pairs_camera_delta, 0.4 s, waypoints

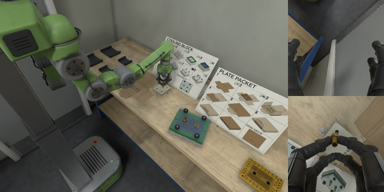R 129 -96 1123, 0 71 71, -99 -7 7, 6, tips 18 -13 146, 18 9 146, -18 5 145, -18 -6 145. L -722 -153 1331, 0 71 71, -100 -1 0, 126, tips 18 74 147, 18 -74 147, -18 -74 147, -18 74 147. Base. Camera 832, 0 -70 -71

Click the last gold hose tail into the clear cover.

R: position x=+26 y=+32 z=-79 rotation rx=+0.0 ry=+0.0 rz=+0.1 grip=-6 thumb thumb_x=+1 thumb_y=+12 thumb_z=-5 index index_x=-1 index_y=-17 index_z=-8 middle middle_x=+0 middle_y=-16 middle_z=-8 ring ring_x=+0 ring_y=+16 ring_z=-8 | L: position x=+0 y=+0 z=-1 rotation rx=+0.1 ry=+0.0 rz=+0.0 | base forward=+0 left=+0 turn_left=+0.0
